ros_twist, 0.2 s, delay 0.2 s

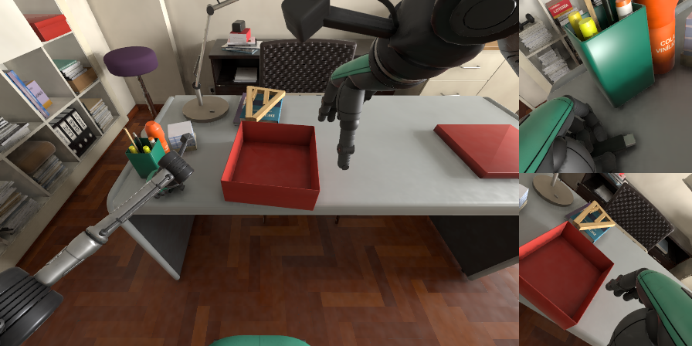R 415 -117 326, 0 0 -100, 100 0 0, 96, tips 15 -12 123, 21 106 124, 4 106 125, -13 107 122, -28 104 102. L 569 285 -2, 26 -5 -96, -17 -98 0, 6, tips 19 -31 106, 18 -61 108, 6 -44 67, -10 -40 59, -22 -41 54. Camera 151 0 522, 68 0 -73, 0 -100 0

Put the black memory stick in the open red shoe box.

right_twist: {linear: {x: 0.000, y: 0.000, z: 0.000}, angular: {x: 0.00, y: 0.00, z: 0.00}}
right_gripper: {position: 0.096}
right_thumb: {thumb_x: 0.000, thumb_y: 0.000, thumb_z: 0.000}
right_index: {index_x: 0.000, index_y: 0.000, index_z: 0.000}
right_middle: {middle_x: 0.000, middle_y: 0.000, middle_z: 0.000}
right_ring: {ring_x: 0.000, ring_y: 0.000, ring_z: 0.000}
right_little: {little_x: 0.000, little_y: 0.000, little_z: 0.000}
left_twist: {linear: {x: 0.000, y: -0.004, z: 0.091}, angular: {x: 0.00, y: 0.00, z: 0.00}}
left_gripper: {position: 0.005}
left_thumb: {thumb_x: 0.000, thumb_y: 0.000, thumb_z: 0.000}
left_index: {index_x: 0.000, index_y: 0.000, index_z: 0.000}
left_middle: {middle_x: 0.000, middle_y: 0.004, middle_z: 0.008}
left_ring: {ring_x: 0.000, ring_y: 0.006, ring_z: 0.006}
left_little: {little_x: 0.004, little_y: 0.000, little_z: 0.007}
